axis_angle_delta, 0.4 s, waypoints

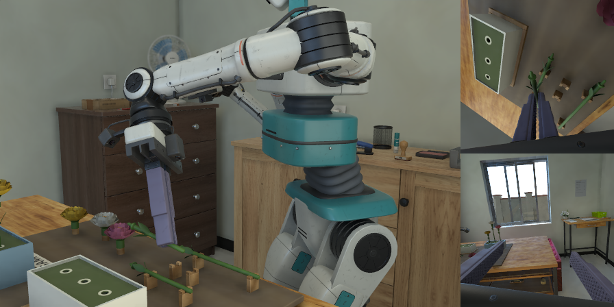R 349 -361 1073, 84 53 -7, 51 -83 -23, 128. L 459 463 892, -5 54 -84, -42 -78 -47, 5. Camera 529 1155 1139, -24 -96 -17, -97 24 0

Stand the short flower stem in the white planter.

right position: 0.0 0.0 0.0; rotation: -0.15 0.29 0.95 0.1
left position: 2.4 1.9 1.4; rotation: 0.02 -0.76 0.65 28.4; gripper: 0.0
